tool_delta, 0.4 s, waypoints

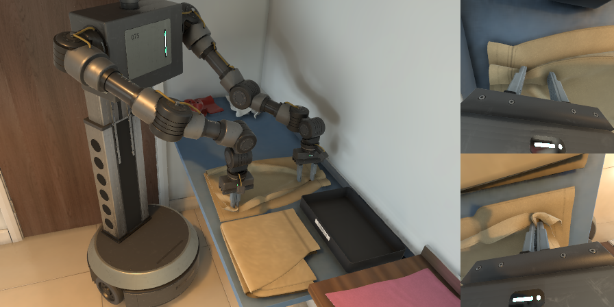R 63 905 1029, 0 100 0, -93 0 -36, 3. L 341 897 1192, 3 99 -14, -97 0 -22, 44. Base. Camera 924, 3 56 83, 100 -5 0

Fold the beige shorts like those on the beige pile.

R500500500500500500502 L500502500500500500490 B500500500
